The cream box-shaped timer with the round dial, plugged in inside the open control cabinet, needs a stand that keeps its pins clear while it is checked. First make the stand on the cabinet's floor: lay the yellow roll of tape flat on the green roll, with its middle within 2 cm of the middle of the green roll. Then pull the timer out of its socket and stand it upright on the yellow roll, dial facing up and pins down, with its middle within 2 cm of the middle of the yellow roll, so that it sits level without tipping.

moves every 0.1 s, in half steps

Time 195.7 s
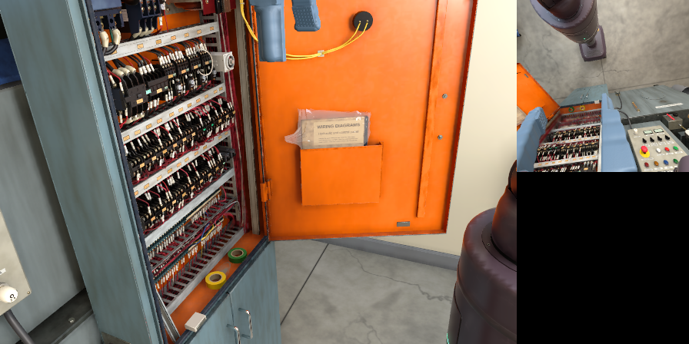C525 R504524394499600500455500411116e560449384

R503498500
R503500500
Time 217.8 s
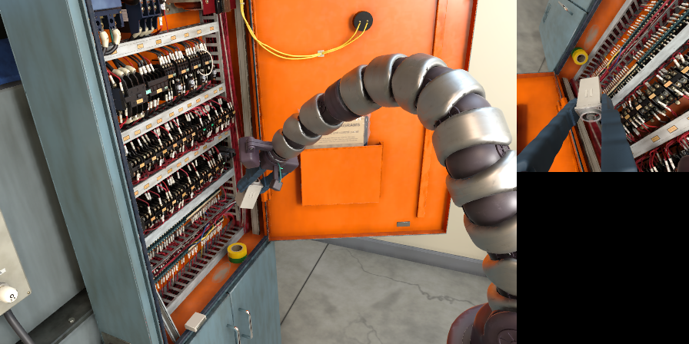C525 R478640526447571546417465457046e556549454

R486586499504480473500e435544520
R478582505504478473500
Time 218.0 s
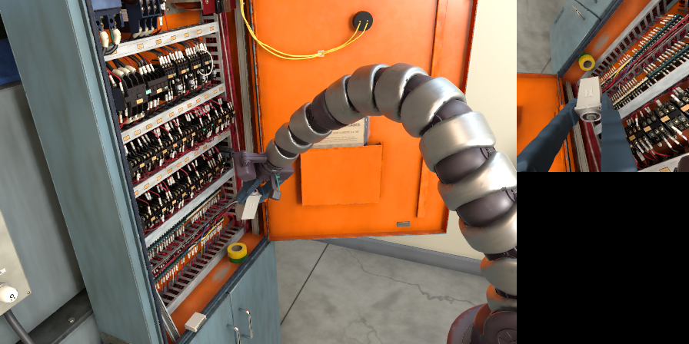C525 R476650526451576543417474450046e549553456

R471586510504478473500
R466580516507478475500
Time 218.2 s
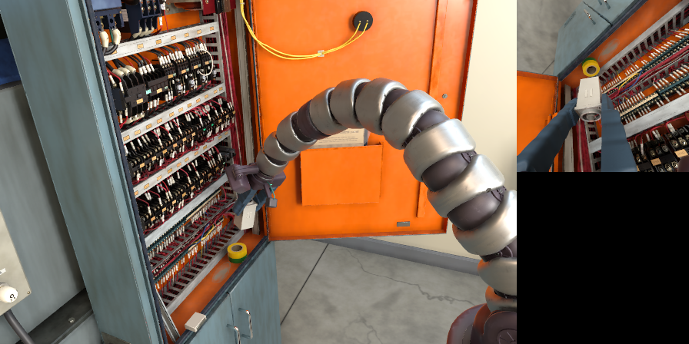C525 R473657528455580540419482445046e541560459

R462578518506478477500
R460574521506478477500
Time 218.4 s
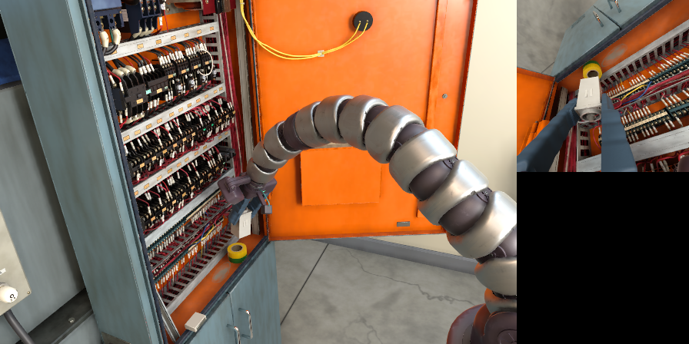C525 R469667529459583537423490437046e533569462

R465558521507482482500
R473540514504488488500
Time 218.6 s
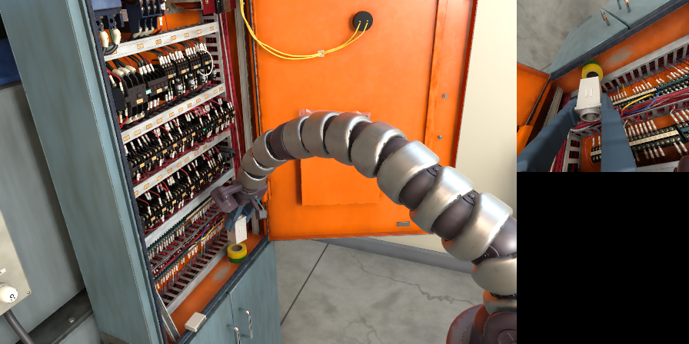C525 R464674532463586536427497432046e527577464

R488520506503492493500
R497502500
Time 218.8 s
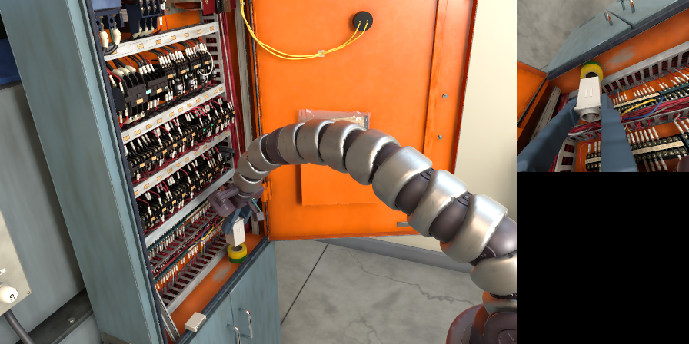C525 R462678533465587535429500429046e524581465

hold
hold
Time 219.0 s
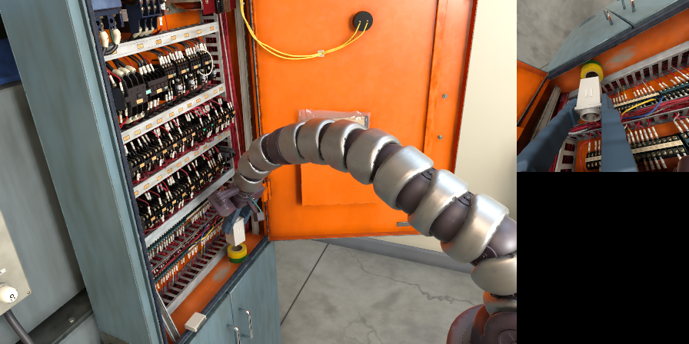C525 R463677533465587536430500429046e524581465

hold
hold
R501496498
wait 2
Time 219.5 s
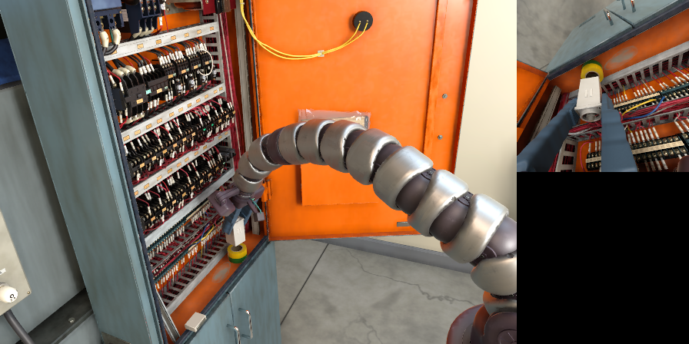C525 R463677533465587535429500429046e524581465

R501494498
hold
R501496498
R500502497
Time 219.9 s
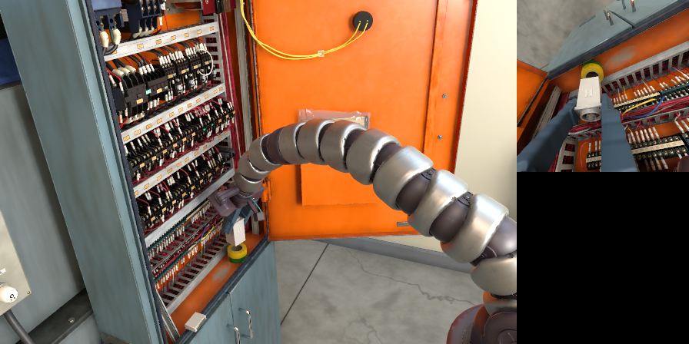C525 R463677533465587535429500429046e524581465

R498512493
R498520493
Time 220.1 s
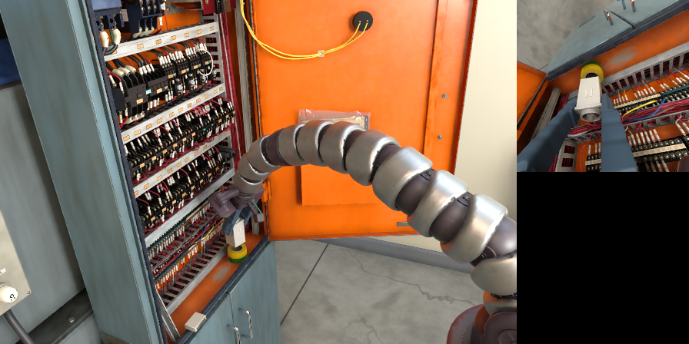C525 R462678533465587535429500429046e524582465

R499522494500502503500
R501518496
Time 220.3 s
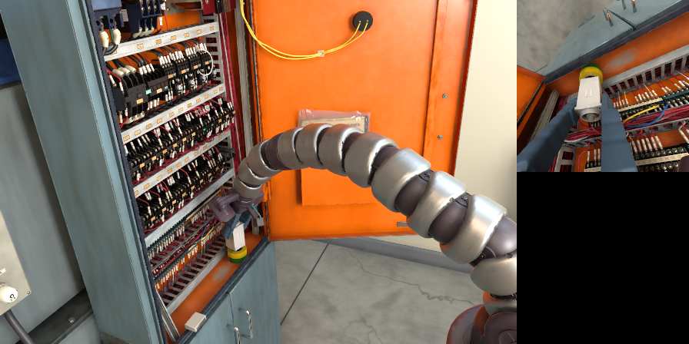C525 R462682533464586536429500430046e524584465

R503508497500500500500
R500502497
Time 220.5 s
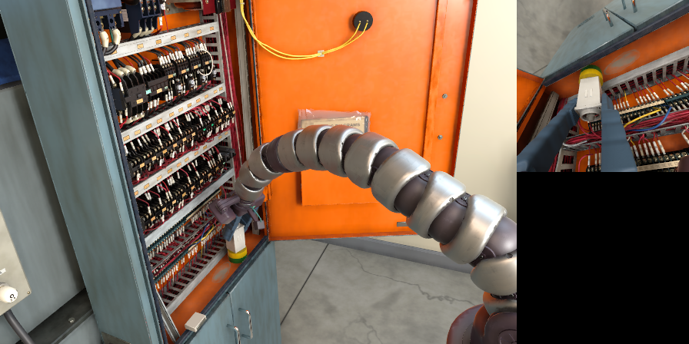C525 R462683533465586536429500430046e523585465

hold
hold
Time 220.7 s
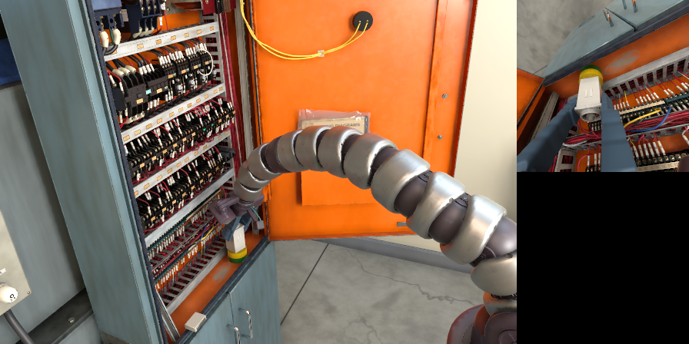C525 R462684533465586536429500430046e523585465

R501500498499500502510
R501498498499500502514
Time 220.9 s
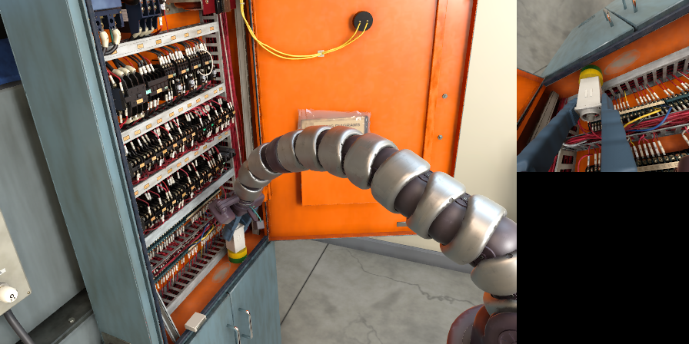C525 R462684533465586536429500430047e523585465

hold
hold
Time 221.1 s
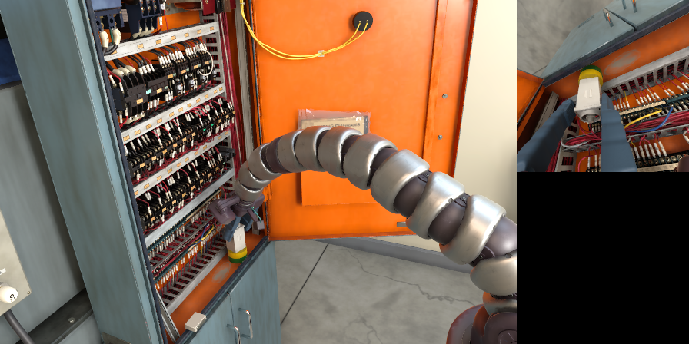C525 R462684533464586535429500430060e523586466

hold
R501492496500500500504
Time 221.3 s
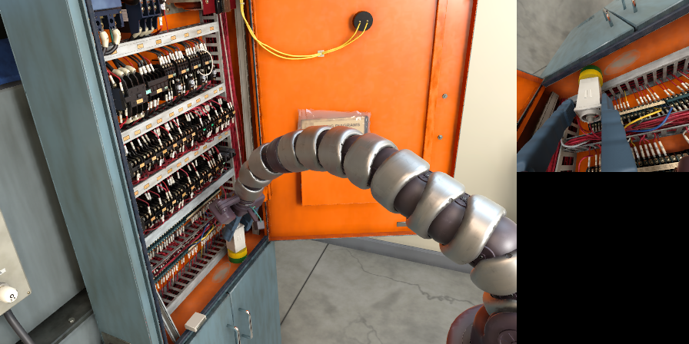C525 R462684533464586535429500430060e523585466

R504476485
R510454475
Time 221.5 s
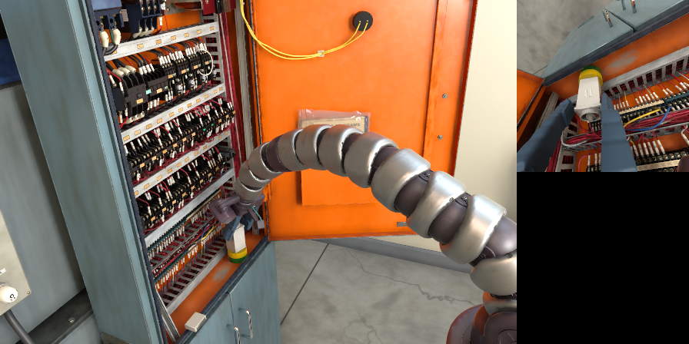C525 R462682532464586535429500430064e524583465

R524434460
R540422450
